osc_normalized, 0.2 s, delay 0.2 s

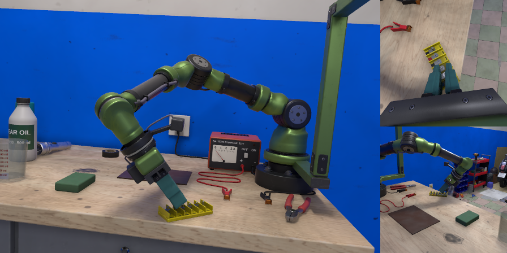R 275 318 938, -57 -22 -79, -35 94 0, 13. Camera 192 920 1157, 11 -99 -11, -99 -12 7

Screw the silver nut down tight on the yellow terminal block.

[0.006, -0.002, 0.000, 0.000, -0.002, 0.561, 0.73]
